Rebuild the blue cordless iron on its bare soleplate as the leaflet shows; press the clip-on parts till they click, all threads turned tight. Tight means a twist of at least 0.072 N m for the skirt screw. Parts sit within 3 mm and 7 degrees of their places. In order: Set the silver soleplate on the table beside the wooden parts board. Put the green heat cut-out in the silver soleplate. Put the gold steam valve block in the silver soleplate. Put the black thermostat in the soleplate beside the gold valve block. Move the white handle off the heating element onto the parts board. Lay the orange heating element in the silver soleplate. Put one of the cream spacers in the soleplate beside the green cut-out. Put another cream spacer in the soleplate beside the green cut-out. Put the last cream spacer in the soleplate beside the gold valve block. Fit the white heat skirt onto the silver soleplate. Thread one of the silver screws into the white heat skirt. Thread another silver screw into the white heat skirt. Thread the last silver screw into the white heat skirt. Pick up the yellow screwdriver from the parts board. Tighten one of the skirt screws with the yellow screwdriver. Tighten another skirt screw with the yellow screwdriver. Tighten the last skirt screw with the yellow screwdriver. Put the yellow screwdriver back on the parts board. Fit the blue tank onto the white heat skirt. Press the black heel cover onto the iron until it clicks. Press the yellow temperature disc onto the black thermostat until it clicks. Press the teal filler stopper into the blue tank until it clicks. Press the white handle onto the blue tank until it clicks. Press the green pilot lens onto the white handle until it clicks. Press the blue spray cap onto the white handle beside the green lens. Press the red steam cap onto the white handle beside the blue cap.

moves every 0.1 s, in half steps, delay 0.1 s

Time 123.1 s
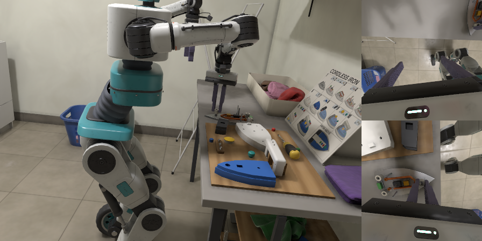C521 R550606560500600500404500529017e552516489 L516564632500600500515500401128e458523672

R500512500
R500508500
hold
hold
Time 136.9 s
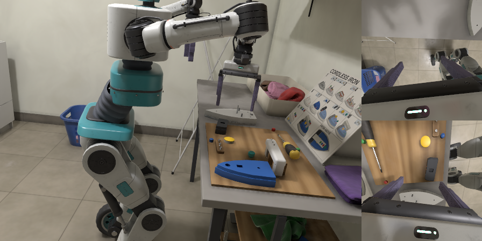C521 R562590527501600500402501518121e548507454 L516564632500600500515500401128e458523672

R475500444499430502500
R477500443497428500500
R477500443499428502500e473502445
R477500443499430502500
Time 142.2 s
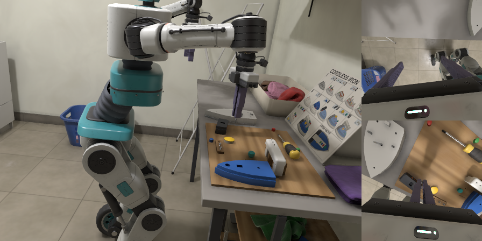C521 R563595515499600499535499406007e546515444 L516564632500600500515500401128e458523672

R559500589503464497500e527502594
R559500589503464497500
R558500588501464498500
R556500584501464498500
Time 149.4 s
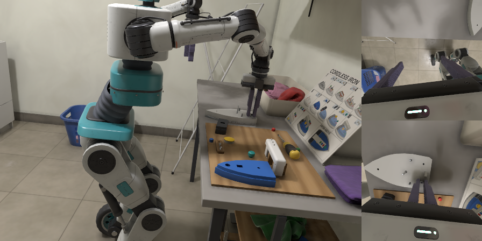C521 R587605551500600501600501492013e551512490 L516564632500600500515500401128e458523672

R502500501498384499500
R500500500498384499500e501508498
R500502500501384498500
R500500500500384500500
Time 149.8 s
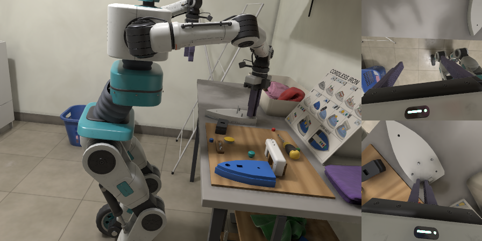C521 R587605551500600500565500576013e551515489 L516564632500600500515500401128e458523672

R500500500500386500500
R500500500500386500500
R500502500500384500500
R500500500500384500500
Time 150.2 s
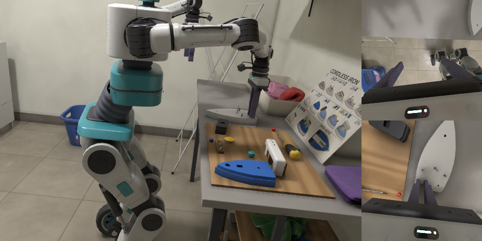C521 R587605551500600500483500599013e552518488 L516564632500600500515500401128e458523672

R500500500500384500500
R500500500500384500500
R500500500500384500500e501504498
R500500500500386500500
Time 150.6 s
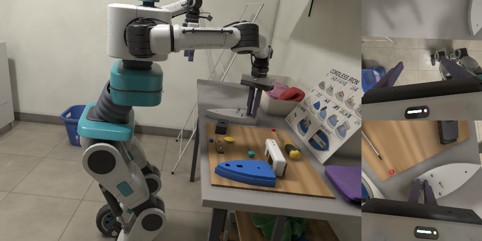C521 R587605551500600500413500549013e553521487 L516564632500600500515500401128e458523672

R500500500502386501500
R500500500502384501500
R500500500500384500500
R500500500500384500500
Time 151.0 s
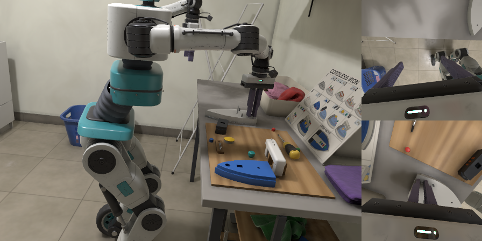C521 R587605551500600500406500465013e553522486 L516564632500600500515500401128e458523672

R500500500500384500500
R500500500500386500500
R500502500498386499500
R500502500500384500500
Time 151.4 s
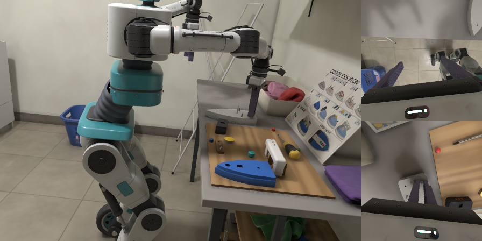C521 R587605551500600500467500406013e553524485 L516564632500600500515500401128e458523672

R500500500500384500500e500500500
R501500498500384500500
R500498500500392500500
R500500500500434500500
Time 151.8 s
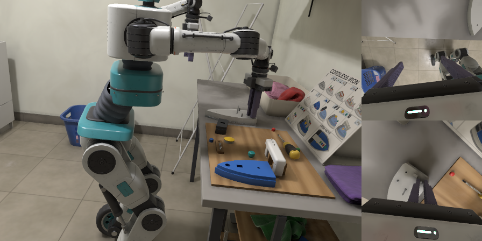C521 R587605551500600500552500415013e553525485 L516564632500600500515500401128e458523672

R500500500
R500500500500496500500
hold
hold
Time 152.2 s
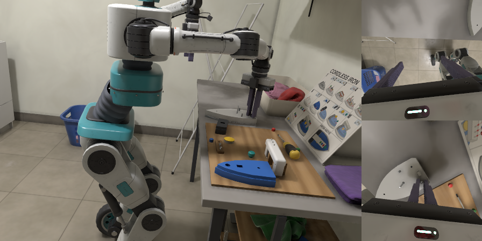C521 R587605551500600500575500433013e553525485 L516564632500600500515500401128e458523672

hold
hold
R499500502
hold
hold
hold
R500500500500500500486
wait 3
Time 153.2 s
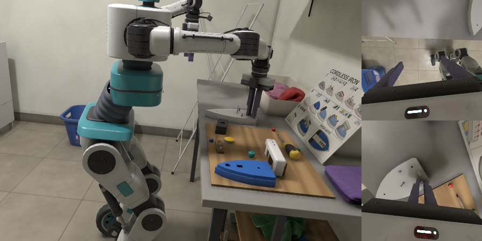C521 R587605551500600500575500434013e553525485 L516564632500600500515500401128e458523672

hold
hold
R500500500500526500500
R500500500500574500500
R500500500500606500500
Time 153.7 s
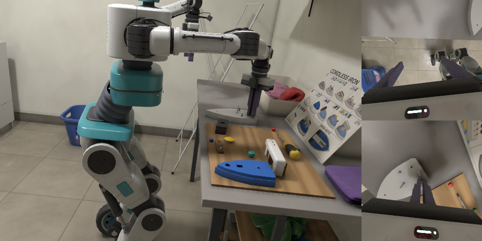C521 R587605551500600500570500428007e553525485 L516564632500600500515500401128e458523672

R500500500500614500500
R500500500500616500500
R500500500500616500500e499488502
R500502500500616500500
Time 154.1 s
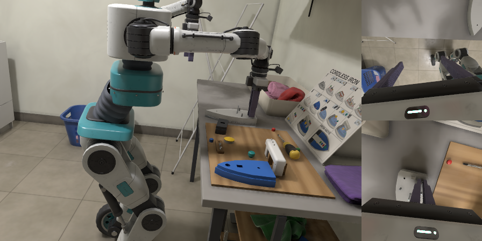C521 R587605551500600500493500400007e553525485 L516564632500600500515500401128e458523672

R500502500500616500500
R500502500500616500500
R500502500500614500500
R500502500500614500500
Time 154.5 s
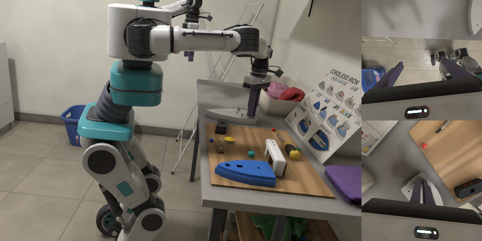C521 R587605551500600500419500442007e553523486 L516564632500600500515500401128e458523672

R500502500500616500500e497486503
R500502500500616500500
R500502500500616500500
R500502500500616500500
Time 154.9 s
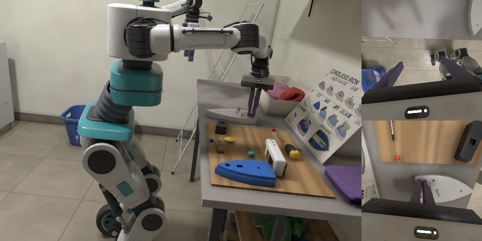C521 R587605551500600500403500525007e552520487 L516564632500600500515500401128e458523672

R500502500500616500500
R500502500500616500500
R500502500500616500500
R500502500500614500500
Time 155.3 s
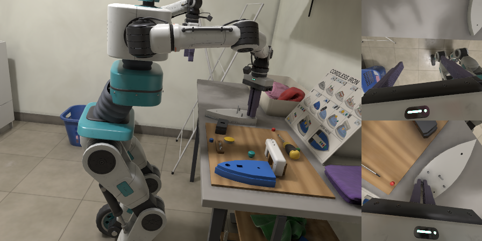C521 R587605551500600500458500591007e552519487 L516564632500600500515500401128e458523672

R500502500500614500500
R500502500500616500500e495480506
R500502500500616500500
R500502500500616500500
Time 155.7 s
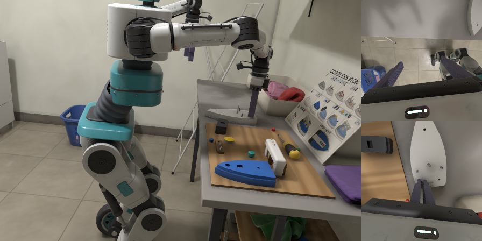C521 R587605551500600500543500590007e552516488 L516564632500600500515500401128e458523672

R500502500500616500500
R500502500500616500500
R500502500499616502500
R500502500499588502500
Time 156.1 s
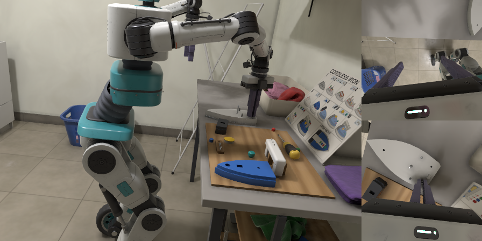C521 R587605551500600501594500534007e551513490 L516564632500600500515500401128e458523672

R500502500500542500500
hold
hold
R500502500500498500510
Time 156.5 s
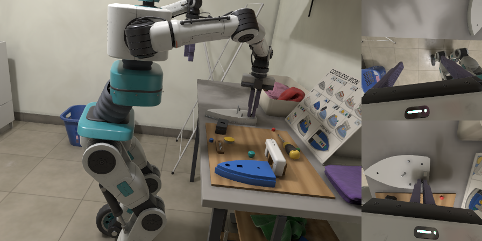C521 R587605551500600500599500483007e550511491 L516564632500600500515500401128e458523672

R500502500500498500506
hold
hold
R502500501500492500500
R502498501500452500500
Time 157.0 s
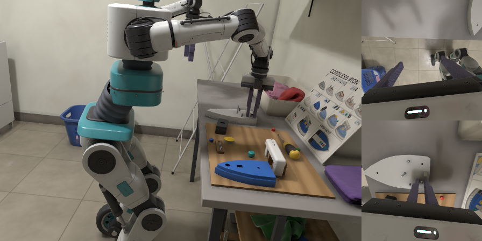C521 R587606551500600500599500484017e550512491 L516564632500600500515500401128e458523672

R500498500500408500500
R500500500500388500500
R500502500500384500500
R500500500498384499500
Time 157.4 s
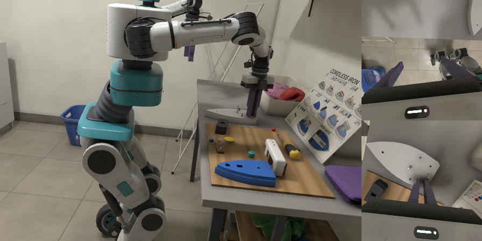C521 R587605551500600500592500540013e551514490 L516564632500600500515500401128e458523672

R500500500500384500500
R500500500500384500500
R500500500500384500500
R500500500500384500500
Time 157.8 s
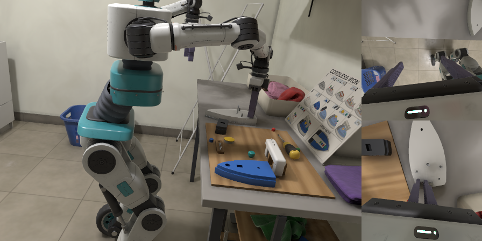C521 R587605551500600500527500596013e552517488 L516564632500600500515500401128e458523672

R500500500500384500500
R500500500500384500500
R500502500500384500500e501506498
R500500500502384501500
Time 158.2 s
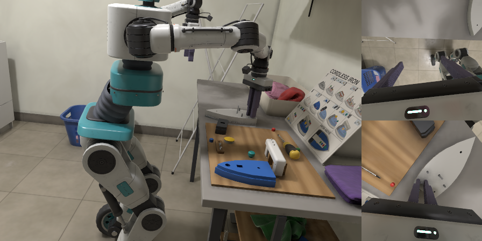C521 R587605551500600499443501582013e552520487 L516564632500600500515500401128e458523672

R500500500502384501500
R500500500500386500500
R502500501500386500500
R500500500500384500500
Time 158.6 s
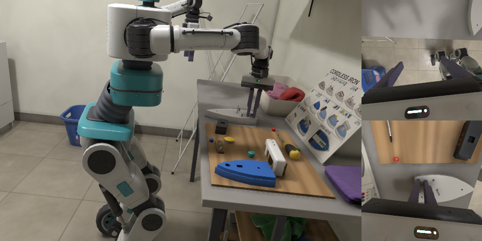C521 R587605551500600500400500508013e553522486 L516564632500600500515500401128e458523672

R500500500500384500500
R500500500500384500500
R500500500500384500500e500500500
R500500500500384500500
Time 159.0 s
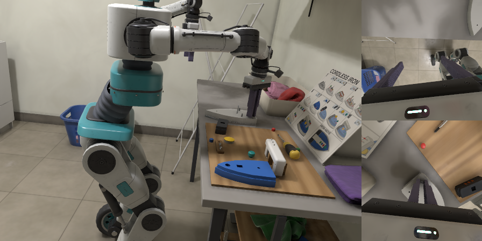C521 R587605551500600500423500436013e553524486 L516564632500600500515500401128e458523672

R500500500500384500500
R500502500500384500500
R501500498500384500500
R500500500500386500500
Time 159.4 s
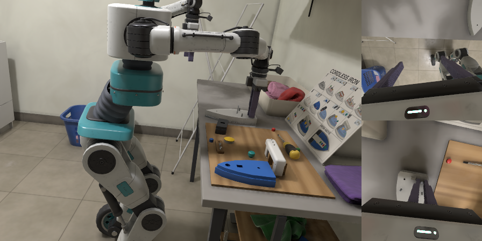C521 R587605551500600500500500400013e553525485 L516564632500600500515500401128e458523672

R500500500498394499500
R500500500498432499500
R499500502500476500500
hold
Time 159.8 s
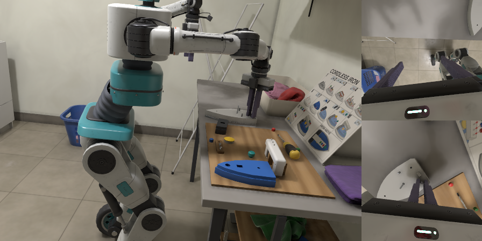C521 R587605551500600500574500433013e553526485 L516564632500600500515500401128e458523672

hold
R500500500500500500487
hold
hold
hold
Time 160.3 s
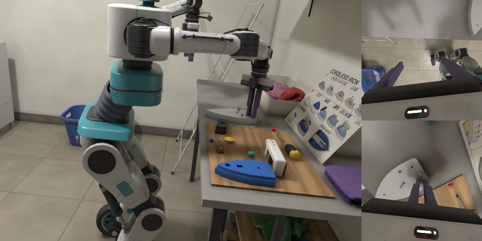C521 R587606551500600500575500434009e553526485 L516564632500600500515500401128e458523672

R500500500500508500500
R500500500500550500500
R500500500500594500500
R500500500500612500500e499490502
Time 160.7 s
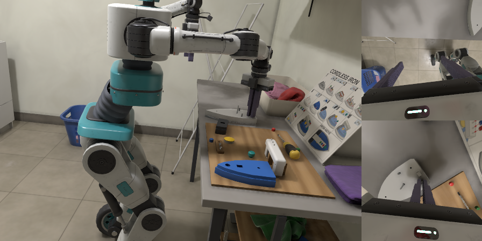C521 R587605551500600500564500423007e553526485 L516564632500600500515500401128e458523672

R500500500500614500500
R500500500500614500500
R500500500500616500500
R500500500500616500500
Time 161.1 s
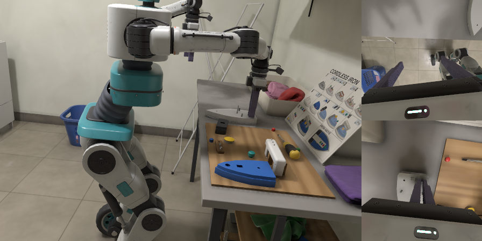C521 R587605551500600500483500401007e553524486 L516564632500600500515500401128e458523672

R500500500500616500500
R500500500501616498500
R500500500501616498500e500486503
R500500500500616500500
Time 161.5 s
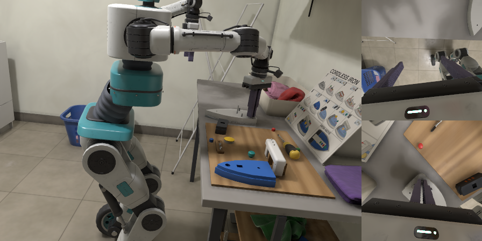C521 R587606551500600500413500451007e553523486 L516564632500600500515500401128e458523672

R500500500500616500500
R500500500500616500500
R500500500500614500500
R502500501501614498500
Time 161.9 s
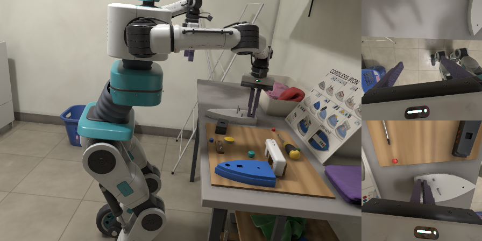C521 R587606551500600500407500536007e553521487 L516564632500600500515500401128e458523672

R500500500501616498500
R501500498500616500500
R501500498500616500500e498486506
R501500498500616500500
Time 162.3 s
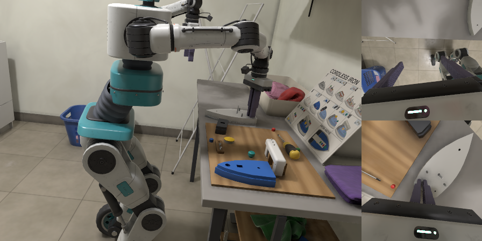C521 R587606551500600500468500595007e552519487 L516564632500600500515500401128e458523672

R500500500500616500500
R500500500500616500500
R500500500500616500500
R500500500499616502500e494482511
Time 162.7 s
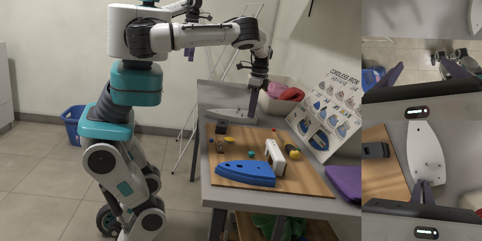C521 R587606551500600500553500585007e552516488 L516564632500600500515500401128e458523672

R500500500499616502500
R500500500498616499500
R500500500498606499500
R500500500500566500500
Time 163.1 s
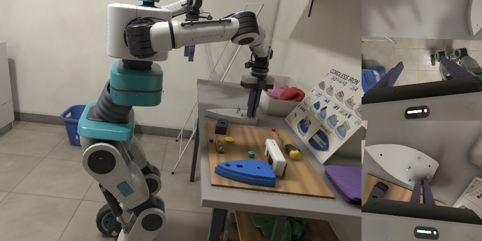C521 R587606551500600500599500513007e551513490 L516564632500600500515500401128e458523672

R500500500500524500500
hold
hold
R500500500500498500510
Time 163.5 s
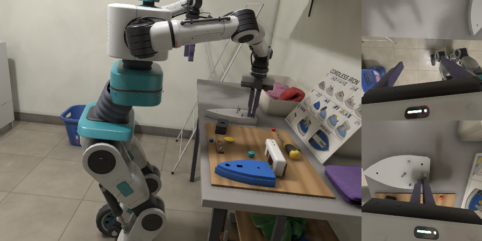C521 R587606551500600500599500483007e550512491 L516564632500600500515500401128e458523672

R500500500500500500506
hold
R500500500
R500500500500490500500
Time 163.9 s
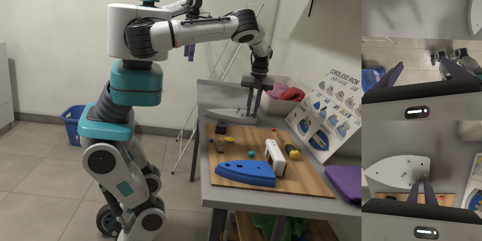C521 R587606551500600500599500483017e550512491 L516564632500600500515500401128e458523672

R500500500500450500500
R500500500500408500500
R501500498500388500500
R500500500500384500500
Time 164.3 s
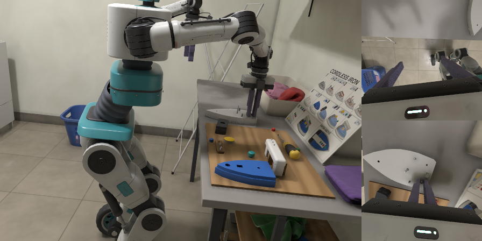C521 R587606551500600500598500520013e551513490 L516564632500600500515500401128e458523672

R500500500500384500500
R500500500500384500500
R501500498500384500500
R500500500500386500500
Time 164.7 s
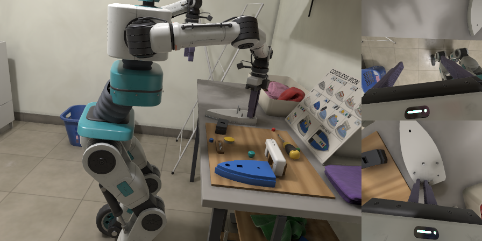C521 R587606551500600500547500588013e552517488 L516564632500600500515500401128e458523672

R500502500500386500500
R500500500500384500500
R500500500500384500500
R500500500500384500500e500502497
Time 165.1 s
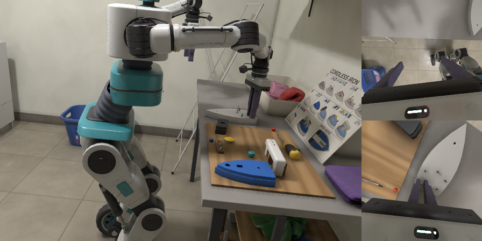C521 R587605551500600500462500592013e552519487 L516564632500600500515500401128e458523672

R500500500500384500500
R500500500500384500500
R500500500500384500500
R500500500500384500500
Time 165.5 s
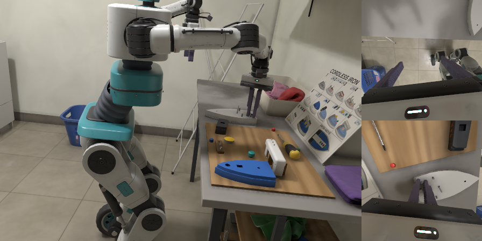C521 R587606551500600500404500529013e553521487 L516564632500600500515500401128e458523672

R500500500500384500500
R500500500500384500500
R500500500500384500500
R500500500499386502500
